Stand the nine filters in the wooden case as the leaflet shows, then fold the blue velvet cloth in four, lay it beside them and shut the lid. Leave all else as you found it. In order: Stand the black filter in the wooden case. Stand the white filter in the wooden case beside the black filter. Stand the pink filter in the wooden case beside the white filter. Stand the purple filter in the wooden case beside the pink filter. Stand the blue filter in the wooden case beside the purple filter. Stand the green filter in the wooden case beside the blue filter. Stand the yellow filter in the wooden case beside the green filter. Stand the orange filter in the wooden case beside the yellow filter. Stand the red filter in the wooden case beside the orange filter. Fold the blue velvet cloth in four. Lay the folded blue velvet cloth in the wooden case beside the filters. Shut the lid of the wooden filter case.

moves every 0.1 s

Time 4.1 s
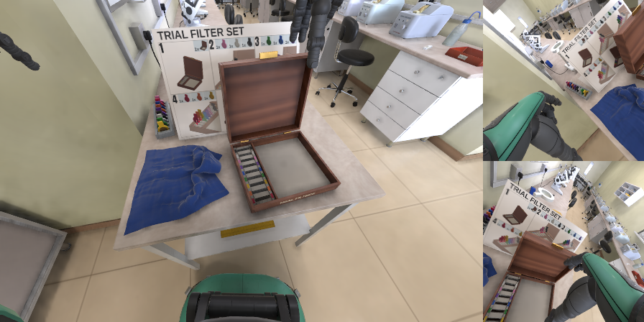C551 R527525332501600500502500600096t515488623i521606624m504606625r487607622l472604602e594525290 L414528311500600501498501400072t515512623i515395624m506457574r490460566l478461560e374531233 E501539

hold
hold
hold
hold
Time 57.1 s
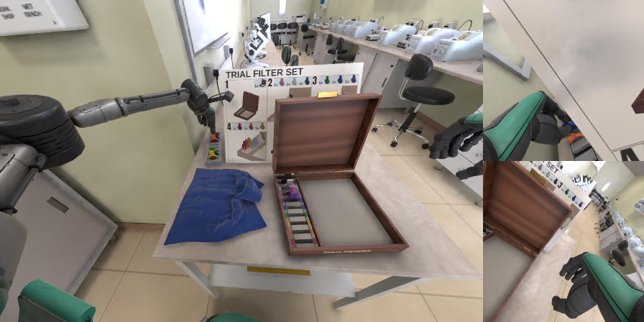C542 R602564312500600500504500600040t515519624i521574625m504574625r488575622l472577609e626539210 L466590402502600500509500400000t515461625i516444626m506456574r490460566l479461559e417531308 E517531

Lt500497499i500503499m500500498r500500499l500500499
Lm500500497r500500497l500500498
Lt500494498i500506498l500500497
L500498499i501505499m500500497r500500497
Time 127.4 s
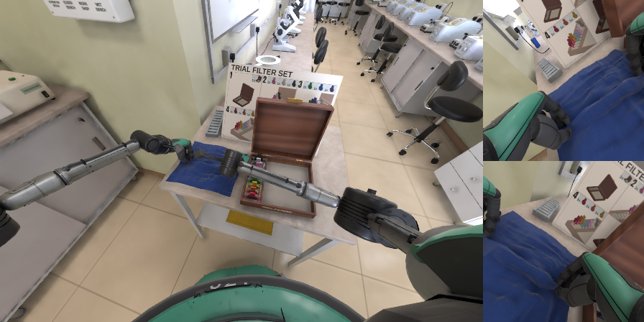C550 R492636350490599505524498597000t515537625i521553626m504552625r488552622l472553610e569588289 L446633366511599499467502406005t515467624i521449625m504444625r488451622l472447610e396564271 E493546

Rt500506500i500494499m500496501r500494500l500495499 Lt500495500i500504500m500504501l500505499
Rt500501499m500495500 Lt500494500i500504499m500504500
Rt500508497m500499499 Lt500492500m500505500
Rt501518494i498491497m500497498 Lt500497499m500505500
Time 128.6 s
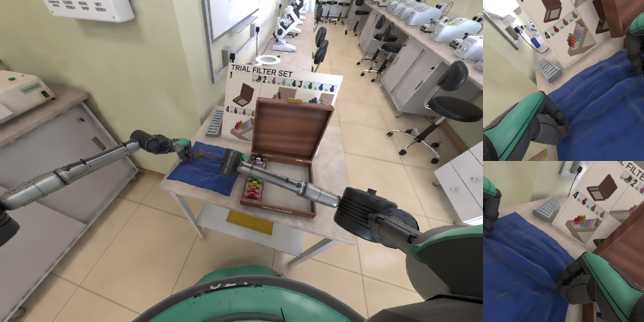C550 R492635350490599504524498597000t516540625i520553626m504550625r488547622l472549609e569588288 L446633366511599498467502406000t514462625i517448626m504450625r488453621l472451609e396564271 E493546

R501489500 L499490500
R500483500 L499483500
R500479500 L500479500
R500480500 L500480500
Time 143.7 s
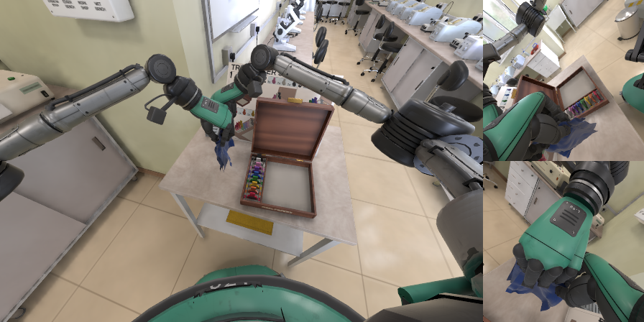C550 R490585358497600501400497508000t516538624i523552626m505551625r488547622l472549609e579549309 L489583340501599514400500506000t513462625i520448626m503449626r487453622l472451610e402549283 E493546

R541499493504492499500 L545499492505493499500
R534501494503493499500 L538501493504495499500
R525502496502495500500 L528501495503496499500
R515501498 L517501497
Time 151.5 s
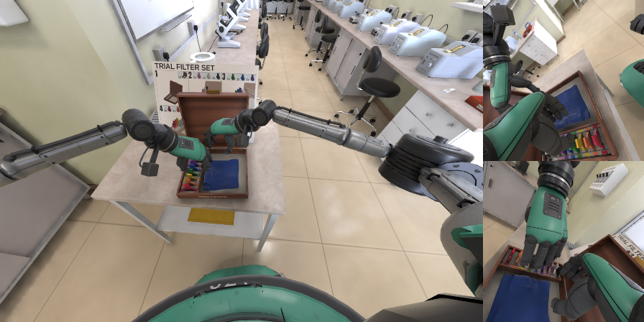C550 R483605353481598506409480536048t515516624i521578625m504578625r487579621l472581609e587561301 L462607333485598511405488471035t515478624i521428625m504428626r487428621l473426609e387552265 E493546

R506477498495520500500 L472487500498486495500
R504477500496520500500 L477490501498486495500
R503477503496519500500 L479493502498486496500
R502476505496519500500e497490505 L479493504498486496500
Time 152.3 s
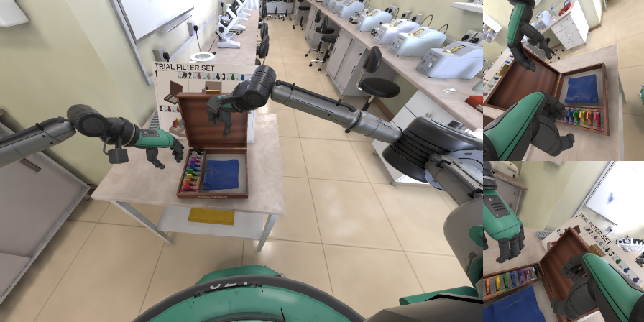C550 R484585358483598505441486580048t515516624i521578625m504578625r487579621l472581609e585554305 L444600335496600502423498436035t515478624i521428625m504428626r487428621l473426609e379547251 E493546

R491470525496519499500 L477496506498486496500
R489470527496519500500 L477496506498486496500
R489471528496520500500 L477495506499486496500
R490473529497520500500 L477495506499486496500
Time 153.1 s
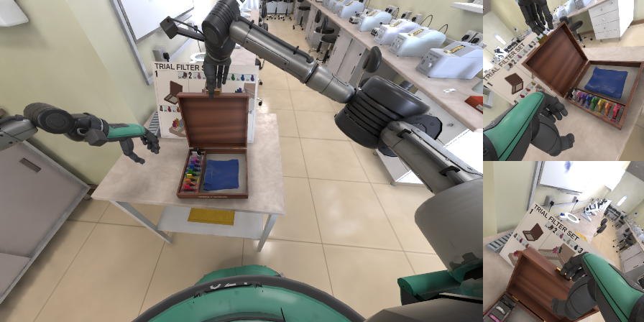C550 R477567383486599502489497599048t515516624i521578625m504578625r487579621l472581609e558541314 L427597339508600498451502413035t515478624i521428625m504428626r487428621l473426609e376544243 E493546

R499503532498511500500 L489498502499493498500
R500504522499508500500 L493498502499496499500
R500502512 L497499501500498499500
hold
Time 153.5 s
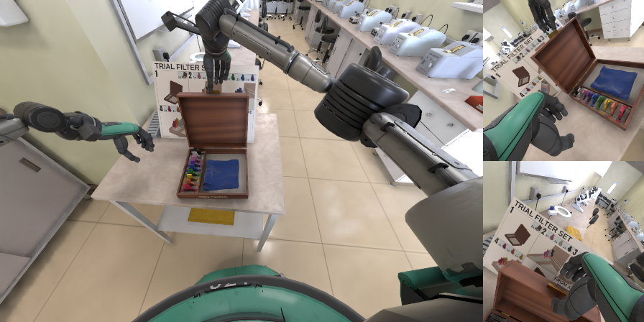C550 R477568392486599501502499600048t515516624i521578625m504578625r487579621l472581609e548537313 L424596340510599497458502409035t515478624i521428625m504428626r487428621l473426609e376544242 E493546

hold
hold
R502507498
R502514496501500500500
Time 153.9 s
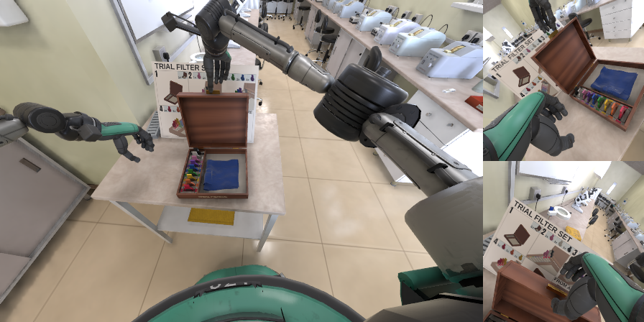C550 R477568392486599501502499600048t515516624i521578625m504578625r487579621l472581609e548538313 L424596340511599497458502409035t515478624i521428625m504428626r487428621l473426609e376544242 E493546

R502518496
R501517496
R501517496
R501515494499499500500
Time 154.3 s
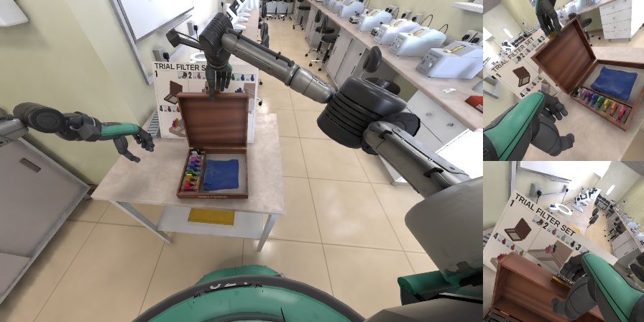C550 R477576391486599502501498600048t515516624i521578625m504578625r487579621l472581609e551542313 L424596340511599497458502409035t515478624i521428625m504428626r487428621l473426609e376544242 E493546

R501507489496498500500
R501497482493498500500
R501492478491498500500
R500491477490497500500
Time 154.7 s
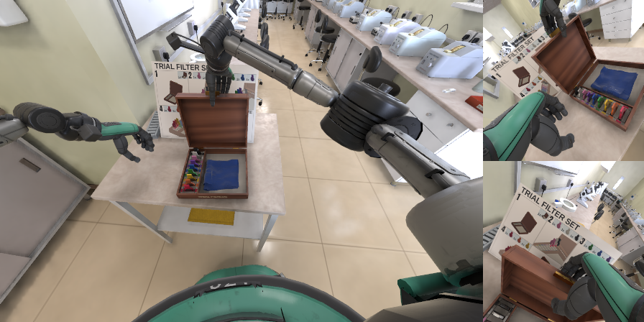C550 R478576384486599494499506600048t515516624i521579625m504579625r487579621l472581609e553543313 L424596340511599497458502409035t515478624i521428625m504428626r487428621l473426609e376544242 E493546

R500491477490496500500
R500492477491496500500i500499500e504495501
R500493479492497500500
R499495483494497499500
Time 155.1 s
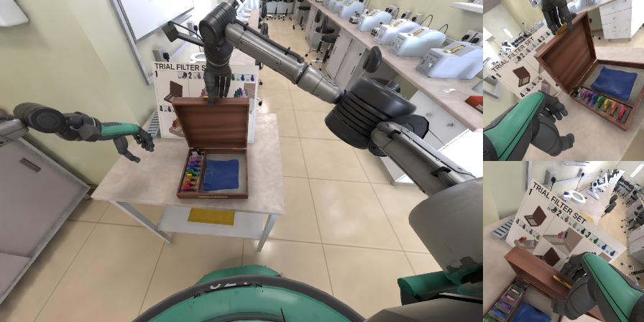C550 R478573375487597482495518598048t515516624i521578625m504579625r487579621l472581609e555542313 L424596340511599497458502409035t515478624i521428625m504428626r487428621l473426609e376544242 E493546

R499497490
hold
R501499499499500500500
hold
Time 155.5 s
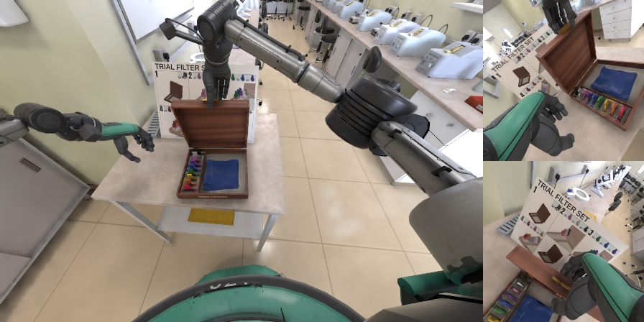C550 R478573372488597478493521598048t515516624i521578625m504579625r487579621l472581609e555542313 L424596340511599497458502409035t515478624i521428625m504428626r487428621l473426609e376544242 E493546

hold
R500500500t500505500i500495500m500495500r500495500l500495500
hold
Ri500501500m500495500r500495500l500495500
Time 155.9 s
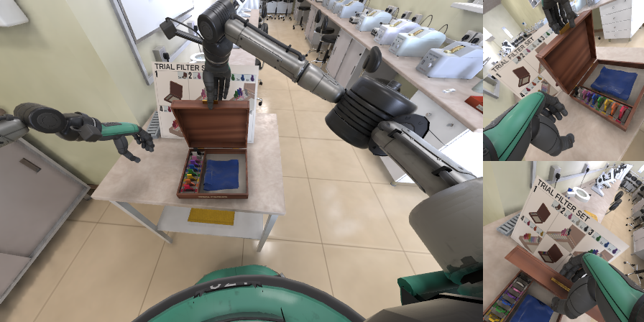C550 R478573372488597478493521597042t515519624i521575625m504575625r487575621l472577609e555542313 L424596340511599497458502409035t515478624i521428625m504428626r487428621l473426609e376544242 E493546

Rt500504500i500503500m500495500r500495500l500495500
Rm500495500r500495500l500495500
Rt500503500m500501500r500495500l500495500
Rt500503500r500495500l500495500
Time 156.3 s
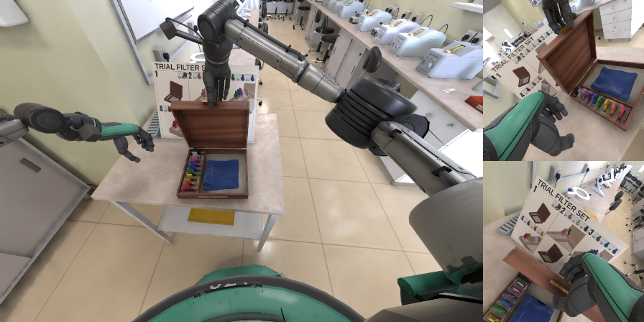C550 R478573372488597478493521597037t515522624i521578625m504571625r487570621l472572609e555542313 L424596340511599497458502409035t515478624i521428625m504428626r487428621l473426609e376544242 E493546

Rt500503500m500503500r500495500l501495500
Rt500503500r500501500l501495500
Rt500503500r500501500l500495500
Rt500503500r500502500l500495500
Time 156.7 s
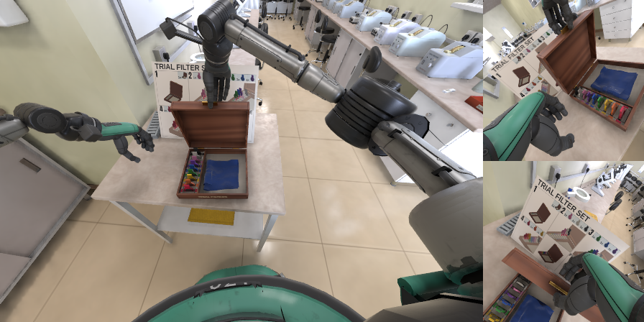C550 R478573372488597478493521597036t515526624i521578625m504574625r487568622l473566609e555542313 L424596340511599497458502409035t515478624i521428625m504428626r487428621l473426609e376544242 E493546

Rt500503500l500495500
Rt500503500l500495500
Rt500503500l500495500
Rt500503500l500495500
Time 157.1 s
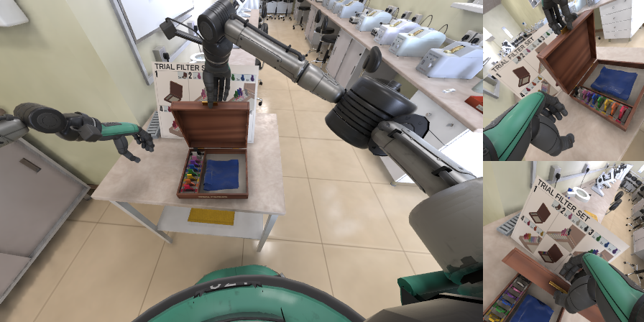C550 R478573372488597478493521597032t516529624i521578625m504574625r487569622l472559609e555542313 L424596340511599497458502409035t515478624i521428625m504428626r487428621l473426609e376544242 E493546

Rt499503500l500495500
Rl500495500
Rt500503499i500498500m500499500r500502500l500514500
Rt501508498i500495500m500497500l500516499
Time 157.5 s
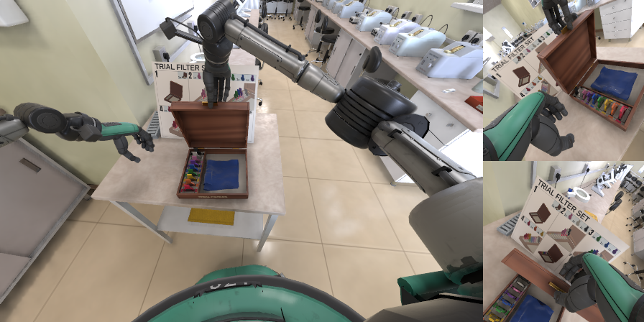C550 R478573372488597478493521597031t515530625i521578625m504574625r487569622l472558610e555542313 L424596340511599497458502409035t515478624i521428625m504428626r487428621l473426609e376544242 E493546

Rt501512496i500493499m500496499
R500500497501500500500t501510497i500494499m500496499r500498500l501505499
R500500493503500500500t501509497i500495499m500496499r500498500l500499500
R501501486506500500500t500507498r500497499l500499500
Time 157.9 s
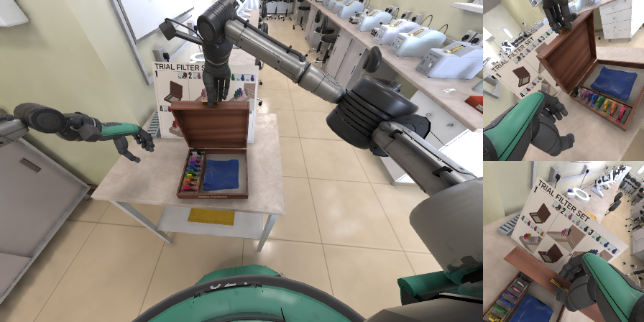C550 R478573371488597480493520598022t516535623i521572625m504572625r487570622l473572609e556542313 L424596340511599497458502409035t515478624i521428625m504428626r487428621l473426609e376544242 E493546

R501502479508500501500i500497500
R501504473510500501500l500499500
R501506468512500500500t500508498m500496499
R501509465514500500500r500499500e521509496
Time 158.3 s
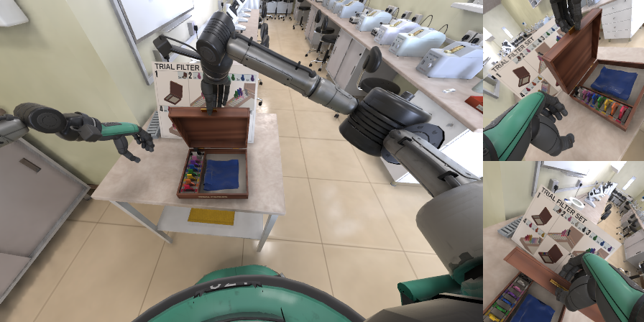C550 R478574362487599493492506600021t516535623i521572625m504572625r487570621l472570609e564547312 L424596340511599497458502409035t515478624i521428625m504428626r487428621l473426609e376544242 E493546

R501512463515500500500e519509496
R501515463515500500500i500497499e515510496
R501517464514500499500t500509497e510512496
R501519467514500499500e506512496
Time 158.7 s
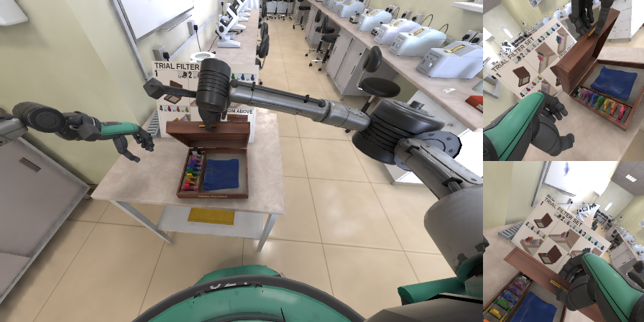C550 R478579348487598515492484598022t516535623i521572625m504571625r487570621l472570609e571550311 L424596340511599498458502409035t515478624i521428625m504428626r487428621l473426609e376544242 E493546

R501522468515500500500e503514495
R501524468515500500500e501514496
R501527470514500500500e497515496
R501529472514500499500e494516496
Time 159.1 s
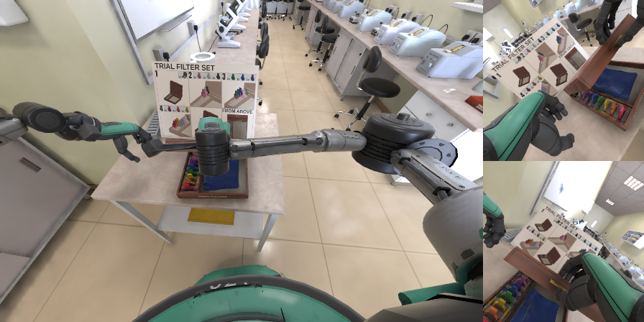C550 R478588336487592536492463593022t516535623i521571624m504572625r487570621l472570609e571556309 L424596340511599498458502409035t515478624i521428625m504428626r487428621l473426609e376544242 E493546

R501530474514500499500e491517496
R501532476515501500500e489517496
R501534478514501500500
R501534480514500500500
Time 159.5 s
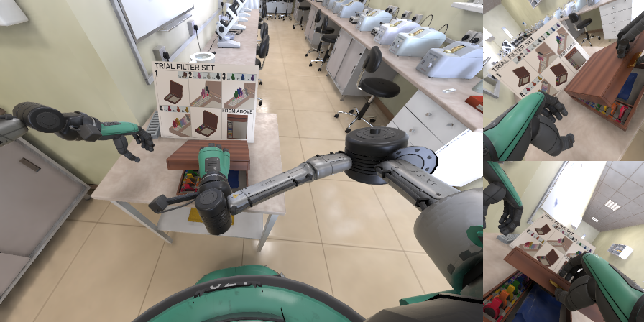C550 R478599327487583555492444582023t516534624i521571624m504572625r487570621l472570609e567563307 L424596340511599498458502409035t515478624i521428625m504428626r487428621l473426609e376544242 E493546

R501536482514500499500
R501535485514501499500
R501533488513501499500e488525487
R501530491511500500500e494527484
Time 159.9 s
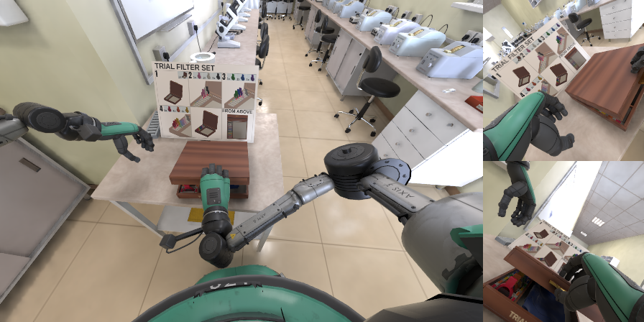C550 R478612321487570571492428569024t516533624i521571624m504572625r487570621l472570609e561572303 L424596340511599497458502409035t515478624i521428625m504428626r487428621l473426609e376544242 E493546

R501526494509500500500e498527482
R501522496508500500500e499523483
R501519498506501499500e499518486 L500499500
R501516499504501499500e499514488
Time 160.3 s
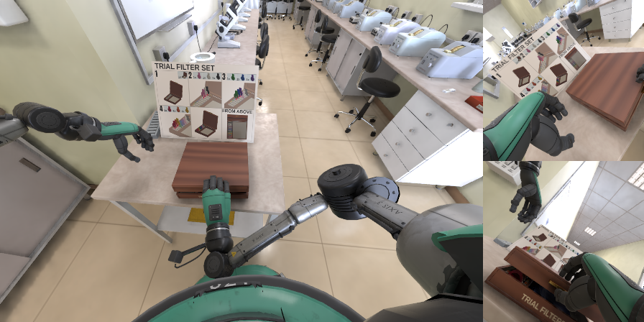C550 R478621318487560579491420559024t516533624i521571624m504572625r487570621l472570609e560581297 L424596340511599498458502409035t515478624i521428625m504428626r487428621l473426609e376544242 E493546

R501513500503501500500t500512496i499499500e501511490
R501509501502500500500e502509492
R502507501501500500500e503508493
R502505502e503506495
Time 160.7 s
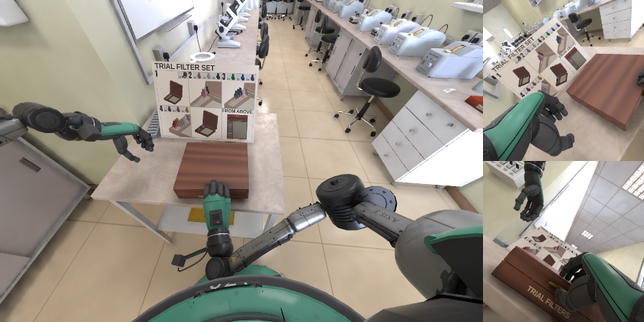C550 R478624318487556582491417555025t516533624i521572624m504573625r487570621l472570609e560585293 L424596340511599497458502409035t515478624i521428625m504428626r487428621l473426609e376544242 E493546

Re502503497
R501502502499501499500
hold
hold
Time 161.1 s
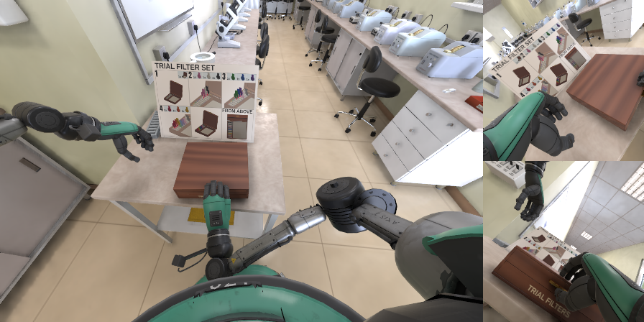C550 R478624318487555583491416554025t516533624i521572625m504573625r487571622l472570609e560586293 L424596340511599498458502409035t515478624i521428625m504428626r487428621l473426609e376544242 E493546

R501501502t500509497m500495500r500499500
R502499501t500503499i500499500m500498500e506503496
R502498500t500499500i500501500m500501500r500501500l500501500e508505494
R501497498t500499500i500502500m500502500l500502500e507506493
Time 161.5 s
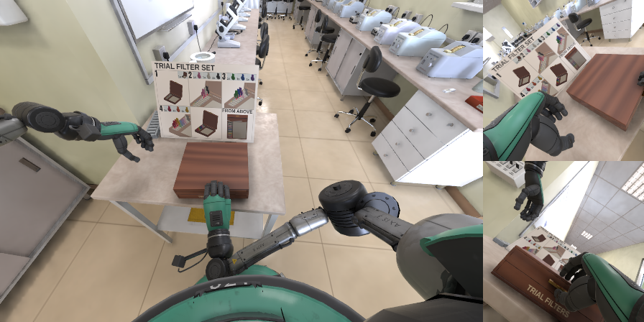C550 R479624317487556582491417555027t516532624i521573625m504574625r487571622l473570609e562587291 L424596340511599497458502409035t515478624i521428625m504428626r487428621l473426609e376544242 E493546

R501497492t500499500i500502500m500503500r500503500l500503500e506508490
R500496486t500498500i500503500m500503500r500503500l500503500e506511486
R500490483t500493500i500506500m500506500r500506500l500507500e508511485
R500482485t499488500m500504500r500504500e509509487
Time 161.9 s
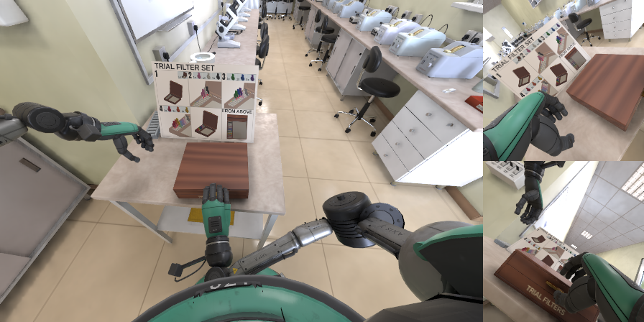C550 R479621312488556582491417556036t516527624i521578625m504579625r487576622l473576609e564591286 L424596340511599497458502409035t515478624i521428625m504428626r487428621l473426609e376544242 E493546

R500471491497500500500t499489500i500503501m500502500l500505500e513507489
R500464496493500500500i500499501m500498500e515506488
R501460503490500500500t500496500i500497500m500497500e514504491
R501461507488499500500
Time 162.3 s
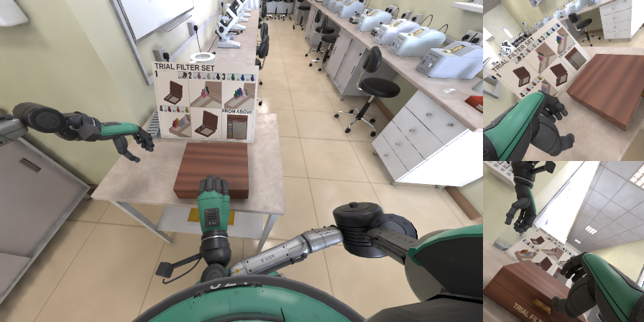C550 R479607311488565575491424564045t515518624i521578625m504577625r487577622l473579609e569594282 L424596340511599498458502409035t515478624i521428625m504428626r487428621l473426609e376544242 E493546

R500469507490499500500
R500477505493500500500
R500489503
hold
